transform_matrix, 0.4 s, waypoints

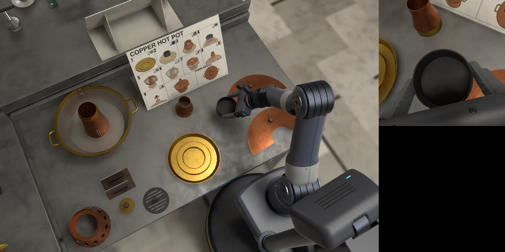R 495 17 839, 42 48 -77, 75 -66 0, 87. Base. Camera 32 483 2195, 31 -19 -93, -46 -89 3
matrix: 0.505 0.755 0.419 0.495 0.581 -0.656 0.482 0.017 0.638 0.000 -0.770 0.839; gripper: 0.087
base: 0.000 0.000 0.000

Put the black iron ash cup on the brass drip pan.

matrix: 0.404 0.855 0.326 0.414 0.654 -0.519 0.550 0.144 0.639 -0.009 -0.769 0.828; gripper: 0.077
